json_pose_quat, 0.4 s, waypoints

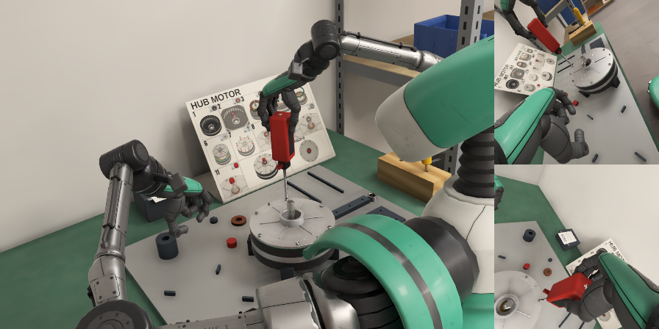R 549 -38 302, 5 -5 -100, 90 44 2, 36, tips 15 21 124, 22 71 126, 4 72 125, -13 68 120, -28 83 110. L 484 237 192, 0 0 -100, -31 95 0, 16, tips 17 -25 106, 17 -69 108, 6 -44 74, -10 -40 66, -21 -39 60. Base. Camera -269 554 742, 76 -46 -46, -56 -83 -9
{"right": {"position": [0.549, -0.038, 0.302], "rotation": [0.033, 0.528, 0.849, -0.009], "gripper": 0.036, "thumb": [0.015, 0.021, 0.124], "index": [0.022, 0.071, 0.126], "middle": [0.004, 0.072, 0.125], "ring": [-0.013, 0.068, 0.120], "little": [-0.028, 0.083, 0.110]}, "left": {"position": [0.484, 0.237, 0.192], "rotation": [0.003, 0.155, -0.988, 0.001], "gripper": 0.016, "thumb": [0.017, -0.025, 0.106], "index": [0.017, -0.069, 0.108], "middle": [0.006, -0.044, 0.074], "ring": [-0.010, -0.040, 0.066], "little": [-0.021, -0.039, 0.060]}, "base": [0.000, 0.000, 0.000]}

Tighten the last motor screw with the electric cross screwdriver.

{"right": {"position": [0.550, -0.038, 0.293], "rotation": [0.026, 0.531, 0.847, -0.015], "gripper": 0.021, "thumb": [0.019, 0.064, 0.106], "index": [0.020, 0.048, 0.119], "middle": [0.004, 0.059, 0.121], "ring": [-0.011, 0.061, 0.118], "little": [-0.028, 0.082, 0.110]}, "left": {"position": [0.485, 0.236, 0.191]}}
